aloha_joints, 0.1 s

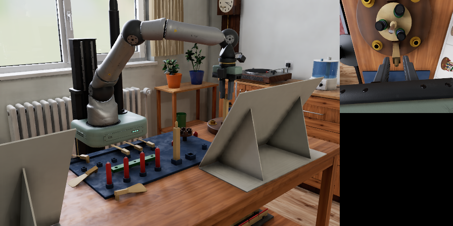R joints 2 43 55 73 -35 81 -44, 564 281 159, 1 -1 -100, 100 8 1, 26. Torso joints 435. Base. Camera 1387 -678 431, -75 61 -26, 63 77 -1
[0.040, 0.747, 0.957, 1.274, -0.607, 1.409, -0.776, 0.24, 0.435, 0.000, 0.000, 0.000]

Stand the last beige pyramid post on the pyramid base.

[0.033, 0.737, 0.959, 1.242, -0.597, 1.445, -0.788, 0.24, 0.435, 0.000, 0.000, 0.000]
